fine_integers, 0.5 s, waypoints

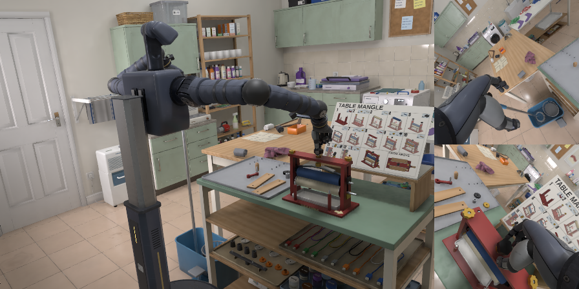R 453 -556 249, -1 0 -100, 92 39 -1, 28, tips 15 17 124, 15 77 126, 6 44 74, -10 40 66, -21 39 60. L 410 345 512, 0 1 -100, -100 0 0, 75, tips 15 -2 125, 24 -92 125, 6 -92 126, -10 -40 66, -21 -40 59. Base. Camera -815 -1356 701, 63 73 -26, 74 -67 -8
45318,-55616,24931,-17361,-26118,96,2818,1471,1701,12439,1507,7687,12579,616,4351,7423,-1008,4033,6636,-2146,3911,5968,41027,34506,51193,-22160,22202,66,7519,1543,-180,12462,2383,-9193,12533,620,-9205,12561,-996,-4018,6626,-2095,-3956,5936,0,0,0

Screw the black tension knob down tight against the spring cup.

45407,-55544,24981,-3657,-31173,60,2813,1457,1685,12439,1510,7712,12576,604,4347,7376,-1010,4036,6632,-2142,3865,6010,41052,34522,51179,-22159,22199,73,7536,1545,-170,12460,2379,-9195,12525,617,-9222,12562,-999,-4027,6603,-2138,-3954,5870,1,-2,3
